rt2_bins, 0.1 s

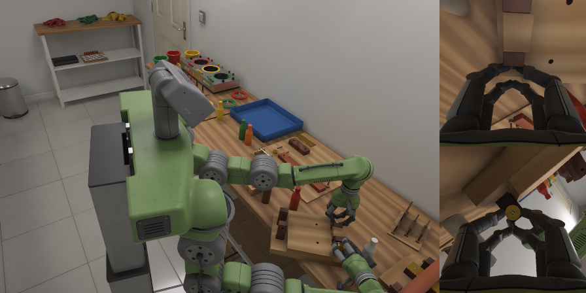R 587 -170 77, 27 92 -27, -70 38 60, 24, tips 18 -20 146, 18 20 147, -18 7 144, -18 -8 144. L 634 -58 69, -1 1 -100, -89 46 1, 6, tips 18 11 144, 18 -11 145, -18 -4 146, -18 5 145. Base. Camera -41 -665 961, 25 76 -59, 96 -29 4

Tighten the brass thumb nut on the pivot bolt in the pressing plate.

0 126 130 129 109 91 131 200 128 127 128 128 129 128 128 130 128 128 126 128 128 128 128 128 128 128 255 128 128 128 128 128 128 128 128 128 128 128 128 128 128 128
